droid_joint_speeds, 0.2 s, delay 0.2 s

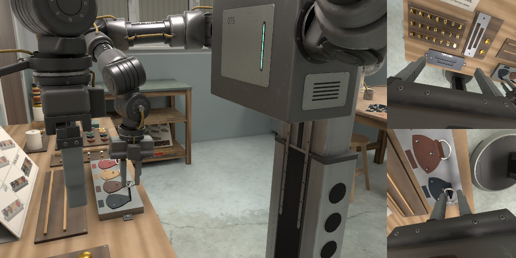R joints 89 15 -115 123 -71 -19 108, 392 -125 67, 8 -1 -100, -100 4 -8, 25. L joints 117 30 -115 101 -75 20 158, 535 249 273, 0 0 -100, 0 -100 0, 110. Torso joints 733. Base. Camera 539 655 450, -38 -88 -29, -92 39 1

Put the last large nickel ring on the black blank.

[-0.16, -0.01, -0.06, -0.12, 0.06, -0.14, -0.11, 0.87, 0.00, 0.00, 0.00, 0.00, 0.00, 0.00, -0.01, 0.00, 0.000, 0.000, 0.000, 0.00]
